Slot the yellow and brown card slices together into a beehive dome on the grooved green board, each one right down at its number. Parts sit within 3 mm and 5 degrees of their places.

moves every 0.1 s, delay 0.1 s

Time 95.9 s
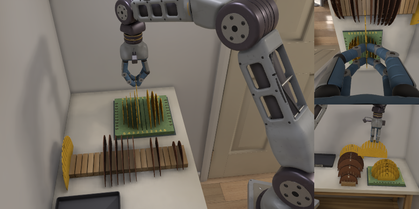C540 R484652464500600495401500489000t518493646i518506646m482506646r482493646e552571404

R508536535
R503539531500500499500
R500538527
R498531521500500500500
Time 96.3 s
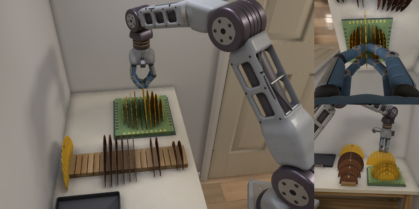C540 R489667479501600494401500489000t518493646i518506646m482506646r482493646e549579415

R498523516
R499512508
R499504502
hold
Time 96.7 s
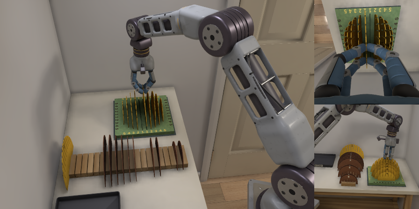C540 R488677486501600493401500489000t518493646i518506646m482506646r482493646e546586422

hold
R499502500
R498504501
R499507501
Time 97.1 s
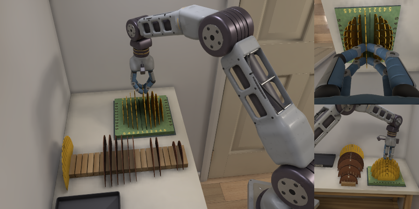C540 R488677486501600494401500489000t518493646i518506646m482506646r482493646e546586422

R500509501
R500509502
R500507504
R501507501502499500500
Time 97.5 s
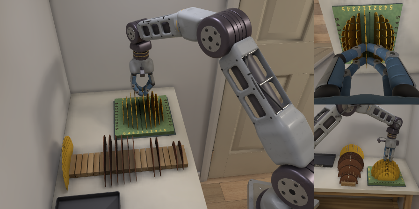C540 R487681487501600494401500489000t518493646i518506646m482506646r482493646e545587423

R502507496505499500500
R503505494506500500500i500486493m500486493r500516492
R503504494505500497500
R501503496503500492500
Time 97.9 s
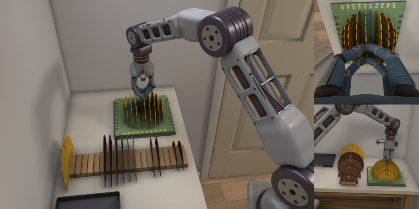C540 R488683486501600499401501488000t518493646i518506646m482506646r482493646e545585421

R499503498502500489500
hold
R500501500501500497500
hold
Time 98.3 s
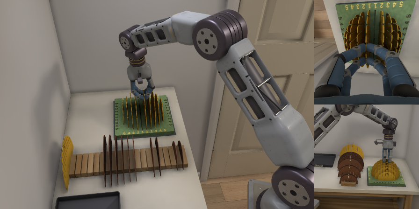C540 R488684485512599502401512488000t518493646i518506646m482506646r482493646e542587420

hold
Rt500508497i500490495m500490495r500512494
R500500500499500500500t500503499i500496499m500496499r500504498
Rt500499500i500501500m500501500r500499500
